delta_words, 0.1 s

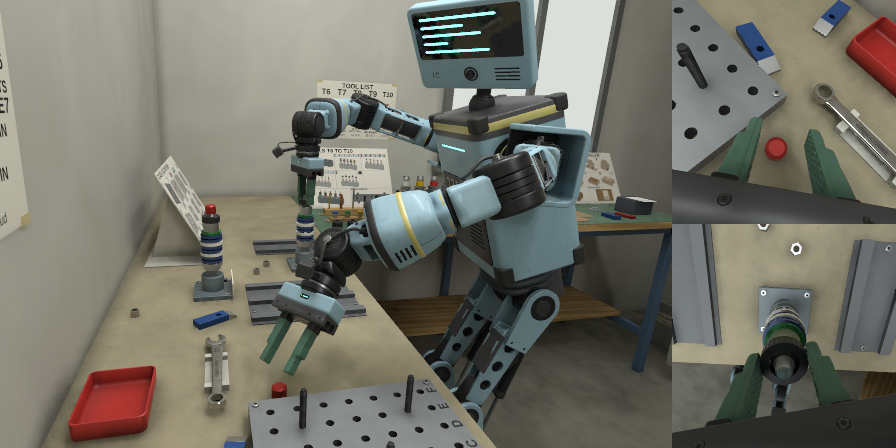R -74 261 1236, -1 100 -1, -52 0 85, 41. L -73 399 630, -43 70 -57, -80 1 61, 42. Base. Camera 463, 1 26 97, 100 -4 0

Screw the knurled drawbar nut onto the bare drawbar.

R right 1 down 1 away 1 cw 23 tipright 1 close 13 L right 0 B500500500
